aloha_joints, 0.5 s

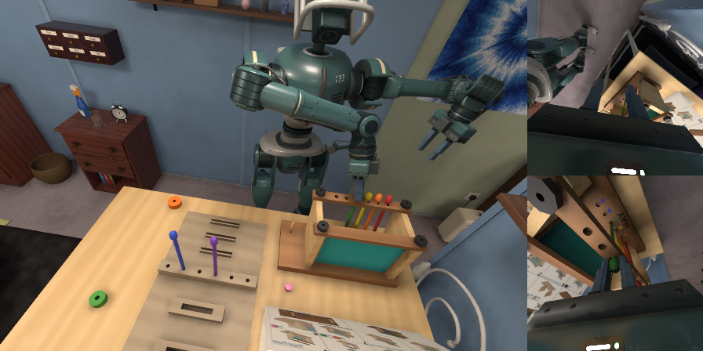R joints 110 7 -105 101 -94 67 -140, 441 74 219, 34 15 -93, -79 58 -20, 17. L joints 101 83 -78 121 112 -100 -41, 334 324 294, 2 -20 -98, 99 11 -1, 39. Torso joints 506. Base. Camera 869 -304 719, -71 15 -69, 12 99 9
[1.760, 1.455, -1.355, 2.119, 1.957, -1.753, -0.718, 0.36, 1.919, 0.125, -1.829, 1.755, -1.638, 1.163, -2.449, 0.15, 0.506, 0.000, 0.000, 0.000]

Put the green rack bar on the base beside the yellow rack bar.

[1.760, 1.454, -1.355, 2.117, 1.957, -1.754, -0.718, 0.36, 1.916, 0.123, -1.830, 1.751, -1.635, 1.165, -2.452, 0.29, 0.506, 0.000, 0.000, 0.000]
